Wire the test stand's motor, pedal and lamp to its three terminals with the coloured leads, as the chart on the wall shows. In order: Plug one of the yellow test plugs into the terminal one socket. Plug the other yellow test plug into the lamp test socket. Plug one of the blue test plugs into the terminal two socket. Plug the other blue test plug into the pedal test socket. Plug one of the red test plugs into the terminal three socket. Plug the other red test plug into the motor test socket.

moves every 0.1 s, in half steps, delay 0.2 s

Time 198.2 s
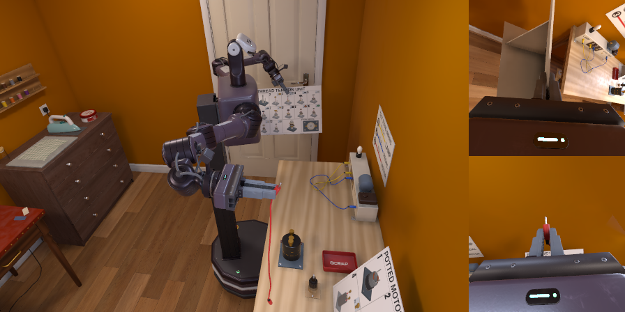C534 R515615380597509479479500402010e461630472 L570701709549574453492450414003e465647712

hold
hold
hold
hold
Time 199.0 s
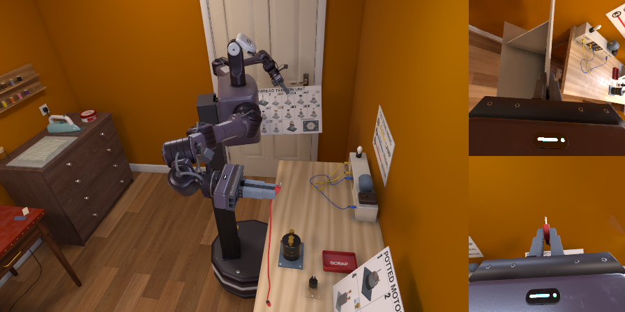C534 R515615380597509479479500402010e461630472 L570701709549574453492450414003e465647712

hold
hold
hold
hold
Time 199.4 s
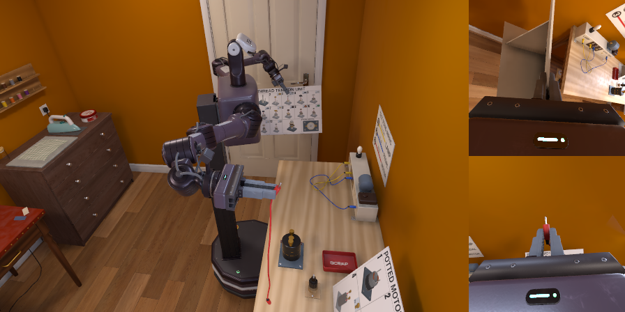C534 R515615380597509479479500402010e461630472 L570701709549574453492450414003e465647712

hold
hold
hold
hold
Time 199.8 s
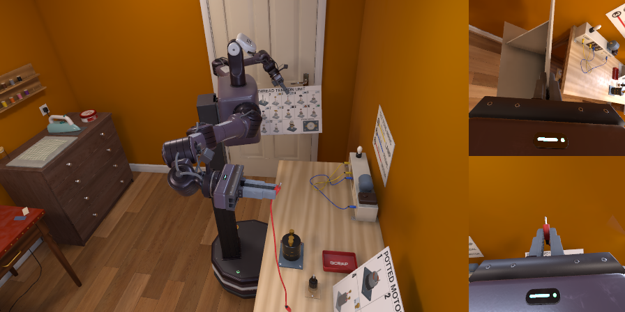C534 R515615380597509479479500402010e461630472 L570701709549574453492450414003e465647712

hold
hold
hold
hold
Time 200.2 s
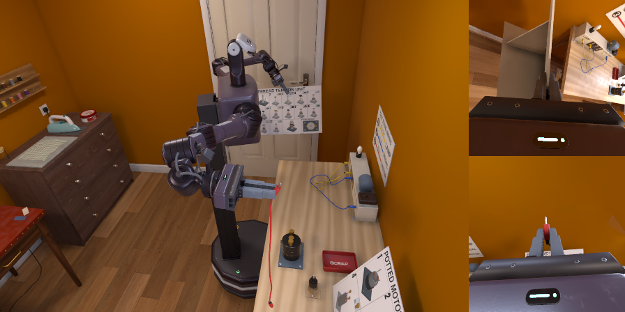C534 R515615380597509479479500402010e461630472 L570701709549574453492450414003e465647712

hold
hold
hold
hold
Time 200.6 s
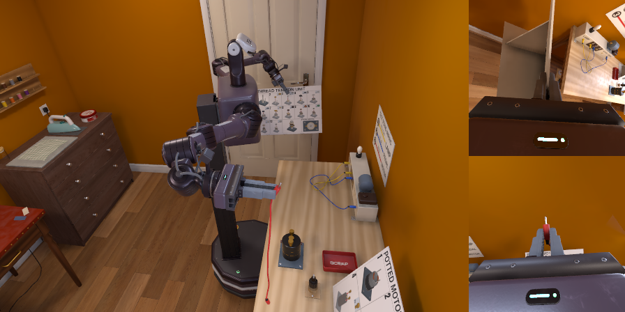C534 R515615380597509479479500402010e461630472 L570701709549574453492450414003e465647712

hold
hold
hold
hold
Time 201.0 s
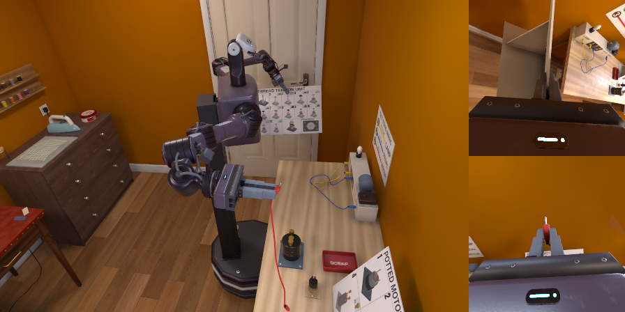C534 R515615380597509479479500402010e461630472 L570701709549574453492450414003e465647712

hold
hold
hold
hold
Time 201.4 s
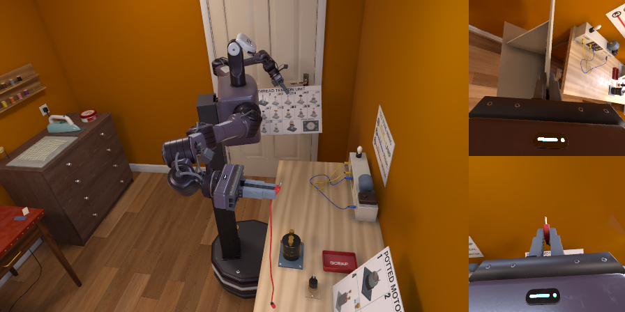C534 R515615380597509479479500402010e461630472 L570701709549574453492450414003e465647712

hold
R503498512500496496500
R508498523499490494500
R511498531499484494500
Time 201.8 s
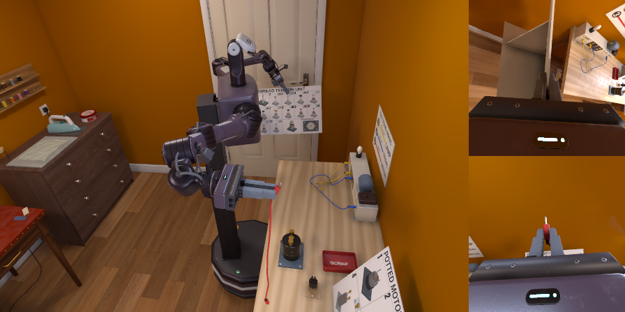C534 R516615381598508480480500402010e461631473 L570701709549574453492450414003e465647712

R516498537501480492500
R520496546501478490500
R523496552501474490500
R524496560501470488500
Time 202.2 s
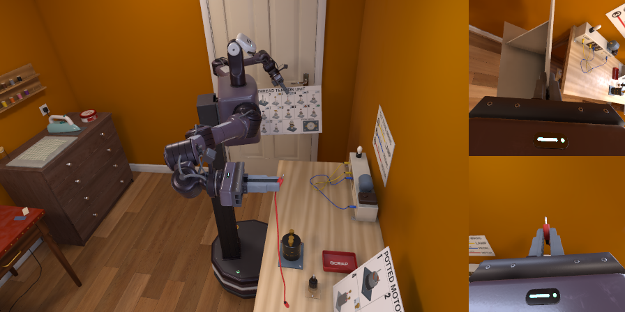C534 R519615389600502493493501400010e459634473 L570701709549574453492450414003e465647712

R527496568501466486500e500514496
R529496576501462486500e502512496
R532496583501458488500e502510496
R535496591501454490500e502508498
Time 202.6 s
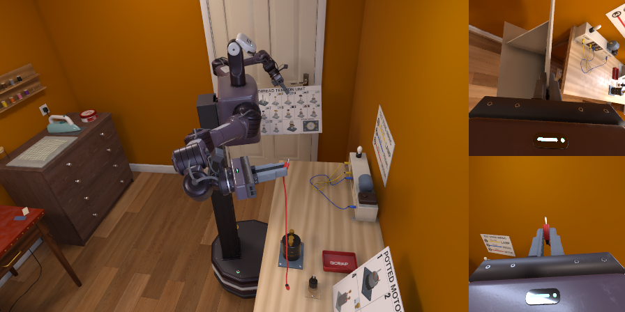C534 R525614403598492518518501402010e459637472 L570701709549574453492450414003e465646712

R535498595501452492500e504504498
R535498597502452496500e508494495
R535498597500452498500
R537500595500454500500
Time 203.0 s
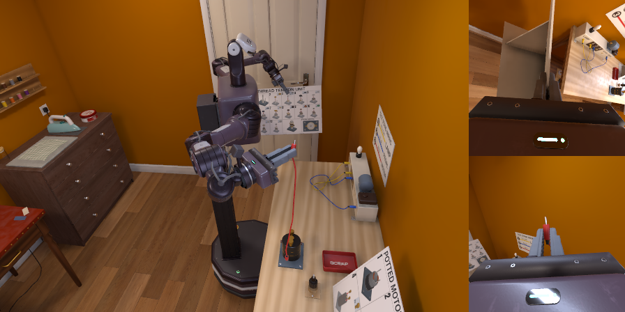C534 R532614421587486547547500412010e459638472 L570701709549574453492450414003e465647712

R539500593500458500500e507518491
R541500591500464500500
R540500587500468500500
R540500585498472500500
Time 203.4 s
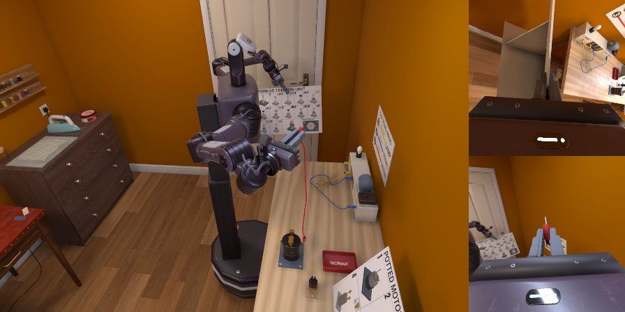C534 R542614445565486575576500435010e461641470 L570701709549574453492450414003e465647712

R542502584498476500500
R540506587496482502500
R536508587492486505500e531562483
R530512588487490507500e523562490
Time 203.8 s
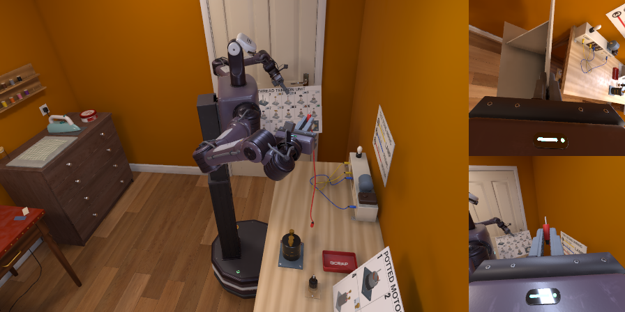C534 R551614461551487585586500448010e465647467 L570701709549574453492450414003e465647712

R528518588485496507500e523558492
R528524586485500507500
R528530584483500510500
R528542580481500512500
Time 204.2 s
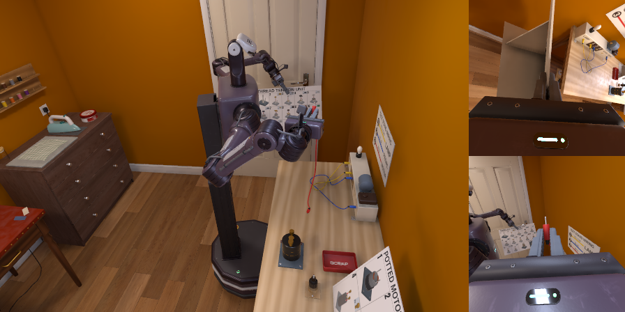C534 R558618481546498589589500454010e472660464 L570701709549574453492450414003e466647712

R529552574479500510500
R530562563479500510500
R530570557481500510500
R529574553481502510500e504504500
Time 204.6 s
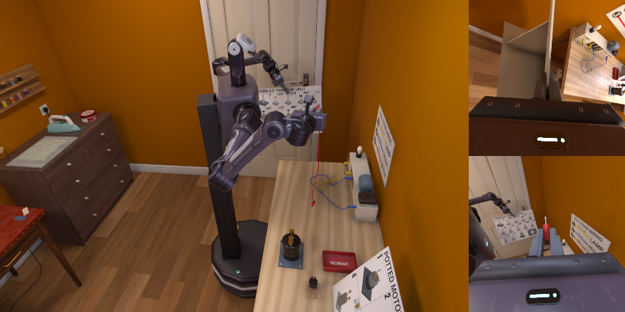C534 R566628499545515588589500454010e475666463 L570701709549574453492450414003e465647712

R529576551481502510500e508502497
R529574550481500510500
R529574549481500510500
R529574549481500510500
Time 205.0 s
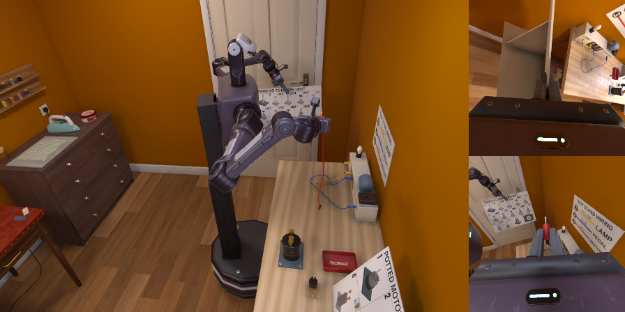C534 R573645511544532584589500454010e476666463 L570701709549574453492450414003e465647712

R529576551481500510500
R529574551481502510500
R529574549481502510500e545482486
R529574549481500510500
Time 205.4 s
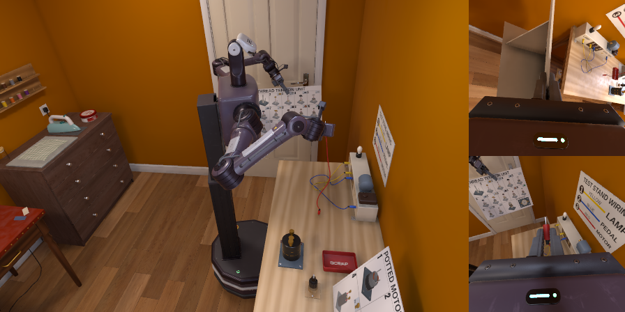C534 R580662523540547579589500455010e480662461 L570701709549574453492450414003e465647712

R529574548479500510500
R526576546479500510500
R526578546481502508500
R524588542481502508500
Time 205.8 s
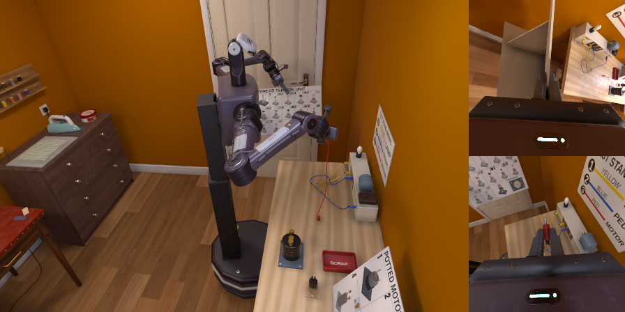C534 R587678534536562570589500455010e492656458 L570701709549574453492450414003e465646712

R522598538481500510500
R519610534479502512500
R519620530479506512500
R519624526481520514500
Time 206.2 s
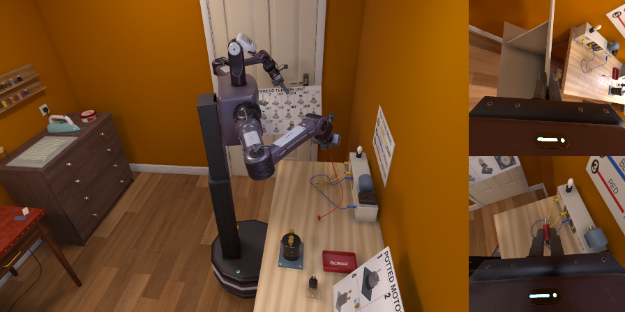C534 R592699544530574560589500455010e508651457 L570701709549574453492450414003e465646712

R518622524483536514500e591506526
R516606519485552515500e587510532
R515588513489562515500e582516538
R513572509491566513500e580516543
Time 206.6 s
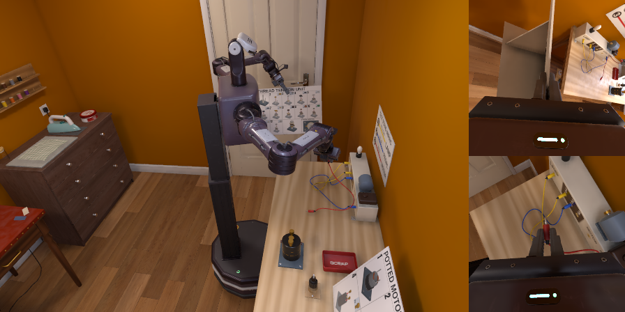C534 R597726551531585543578503438010e528652462 L570701709549574453492450414003e465646712

R511562507493566513500
R509558507493566513500
R507558507493566511500
R507558505493566511500
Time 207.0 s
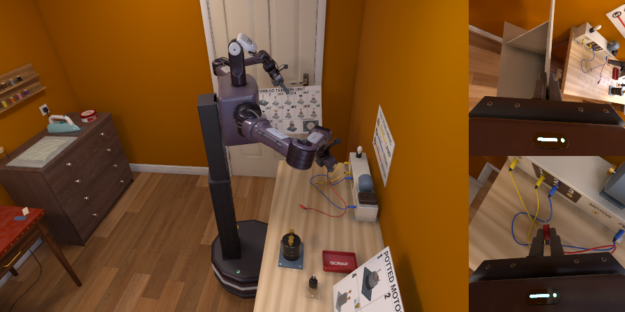C534 R600742553537591520539505408010e546655471 L570701709549574453492450414003e465647712

R507556505495564513500
R516556502495552511500
R528552497497538506500e536522557
R531540493498522502500
